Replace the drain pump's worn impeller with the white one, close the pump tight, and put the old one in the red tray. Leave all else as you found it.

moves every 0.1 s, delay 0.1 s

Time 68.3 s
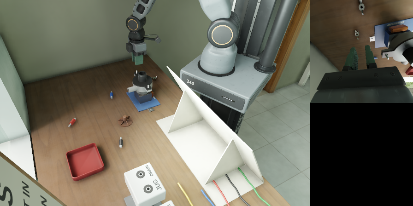C540 R484649501500600499545499411022e526528486

R499536505
R500522501
hold
hold
R500501500
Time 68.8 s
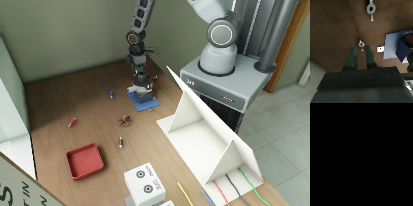C540 R484664504500600500545500411022e516538491

R500502500
R500510500
R500519499
R500520499
R500515499
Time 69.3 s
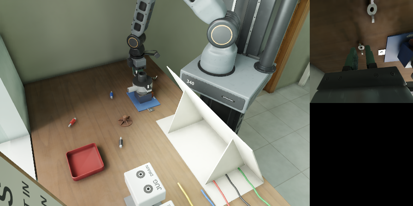C540 R484669504500600500545500411022e514541492

R500509499
hold
hold
R500501500500500500478
hold
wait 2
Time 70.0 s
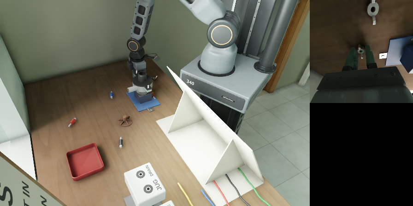C540 R484672503500600500545500411022e511544493

hold
hold
hold
hold
R500488499
R500473498
